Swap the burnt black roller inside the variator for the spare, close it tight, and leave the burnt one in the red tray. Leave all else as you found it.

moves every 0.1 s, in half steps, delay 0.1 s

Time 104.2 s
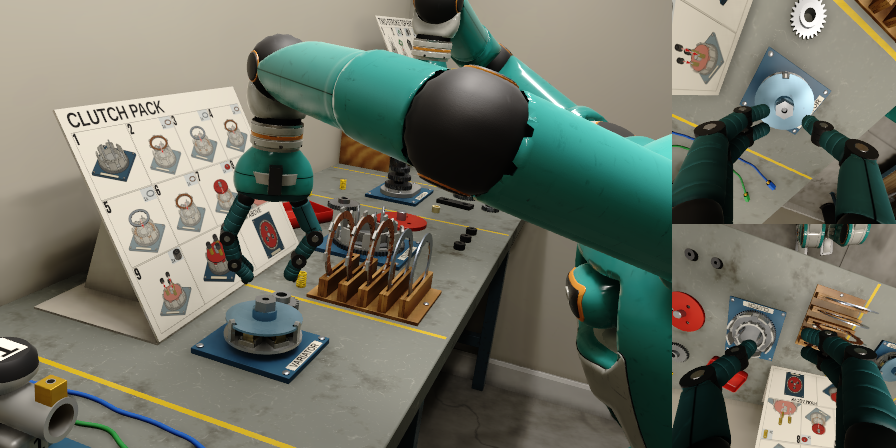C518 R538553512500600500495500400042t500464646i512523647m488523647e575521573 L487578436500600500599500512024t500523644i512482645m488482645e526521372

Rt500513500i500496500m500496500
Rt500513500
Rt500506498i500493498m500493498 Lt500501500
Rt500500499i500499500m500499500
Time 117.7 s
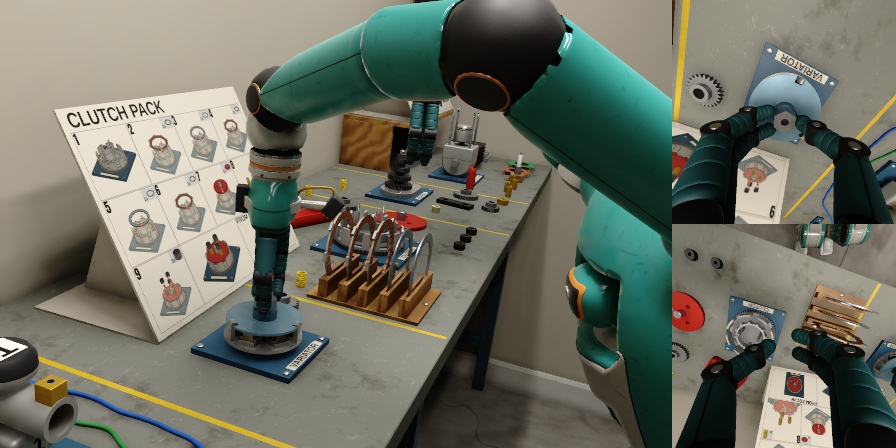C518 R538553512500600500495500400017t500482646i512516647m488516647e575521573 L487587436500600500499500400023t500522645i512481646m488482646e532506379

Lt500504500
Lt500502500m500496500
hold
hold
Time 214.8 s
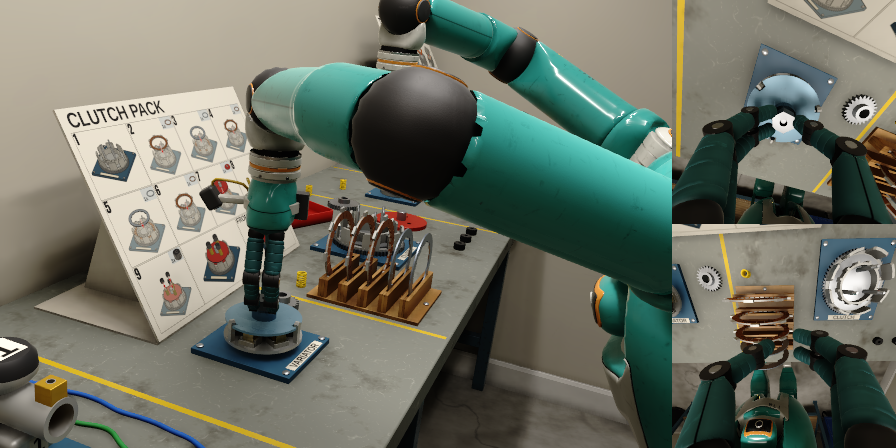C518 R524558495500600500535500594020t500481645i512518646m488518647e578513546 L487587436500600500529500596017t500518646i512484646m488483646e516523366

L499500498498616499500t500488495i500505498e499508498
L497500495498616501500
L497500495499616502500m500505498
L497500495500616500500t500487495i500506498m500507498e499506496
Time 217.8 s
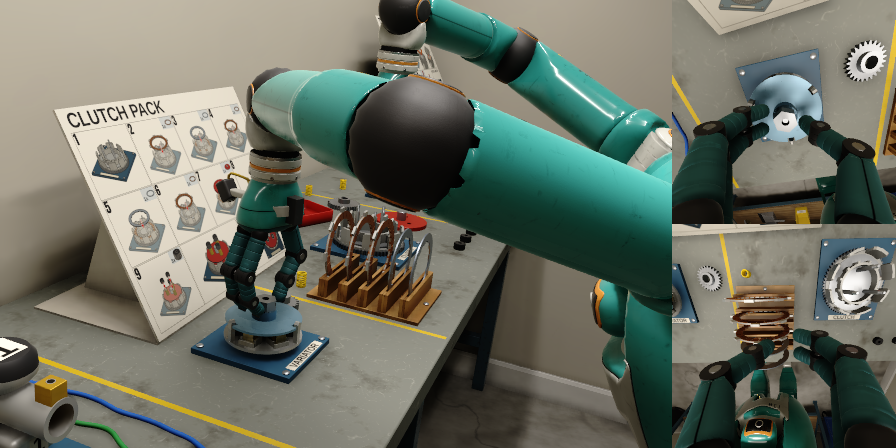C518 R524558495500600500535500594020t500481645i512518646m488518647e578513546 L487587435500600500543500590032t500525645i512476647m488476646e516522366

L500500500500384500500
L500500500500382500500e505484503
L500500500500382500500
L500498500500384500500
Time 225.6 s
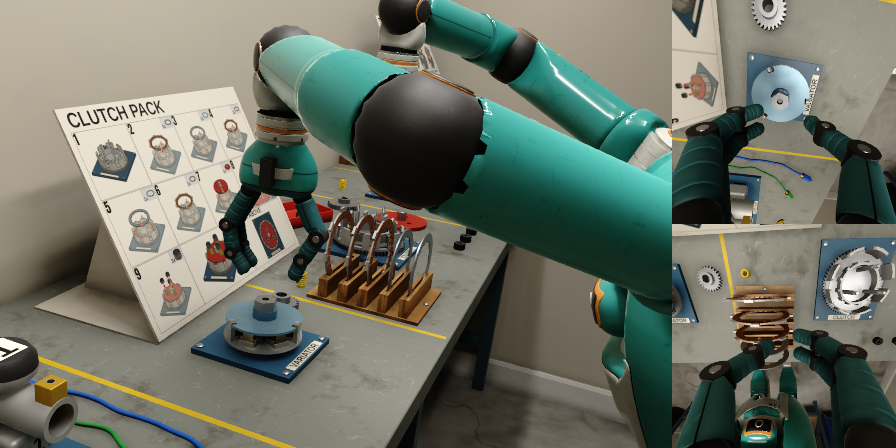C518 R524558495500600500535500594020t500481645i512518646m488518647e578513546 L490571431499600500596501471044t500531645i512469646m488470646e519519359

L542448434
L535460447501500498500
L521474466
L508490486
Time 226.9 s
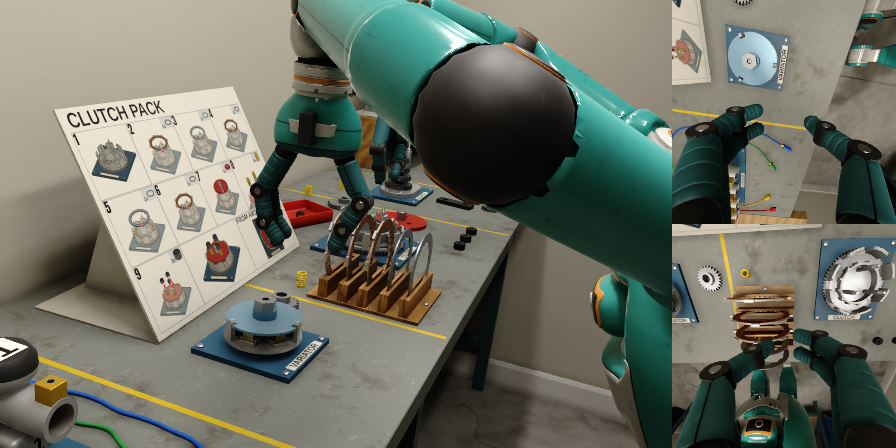C518 R524558495500600500535500594020t500481645i512518646m488518647e578513546 L498560417500600500596500471044t500531645i512469646m488470646e525516348

hold
hold
hold
hold
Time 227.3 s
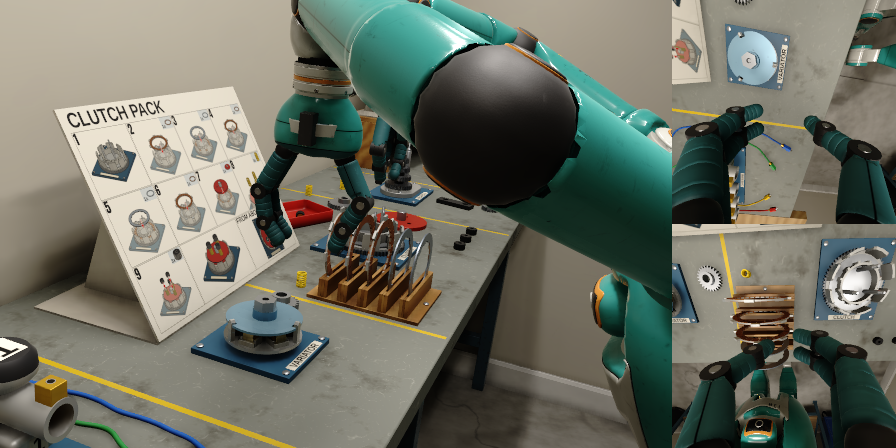C518 R524558495500600500535500594020t500481645i512518646m488518647e578513546 L498560417500600500596500471044t500531645i512469646m488470646e525516348

hold
hold
hold
hold
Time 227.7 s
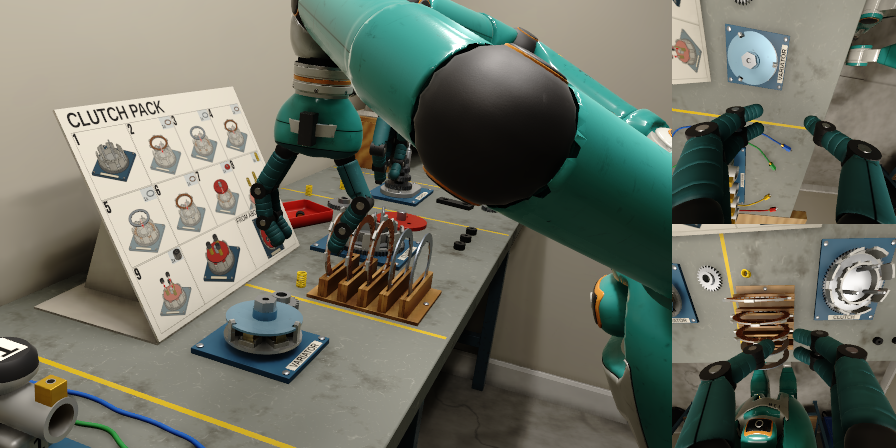C518 R524558495500600500535500594020t500481645i512518646m488518647e578513546 L498560417500600500596500471044t500531645i512469646m488470646e525516348

done
